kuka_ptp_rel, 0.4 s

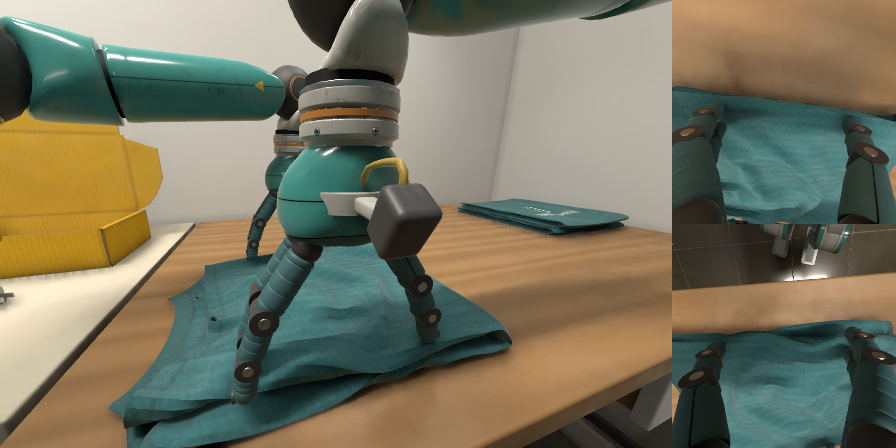R joints 115 41 -87 122 90 -77 -2, 348 -8 44, 0 0 -100, -29 96 0, 126, tips 0 -76 145, 12 74 147, -12 74 146. L joints 98 36 -61 73 -102 96 -12, 582 68 42, -1 1 -100, 37 -93 -1, 126, tips 0 75 146, 12 -74 147, -12 -74 147. Torso joints 406. Base. Head 0 15. Camera 192 0 183, 97 0 -26, 0 -100 0

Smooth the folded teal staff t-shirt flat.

R: PTP_REL {A1 -1.33, A2 -1.07, A3 -2.65, A4 -0.78, A5 -2.74, A6 2.07, A7 0.31}
L: PTP_REL {A1 -1.47, A2 -0.60, A3 -0.83, A4 -0.62, A5 -1.03, A6 -1.79, A7 -0.37}
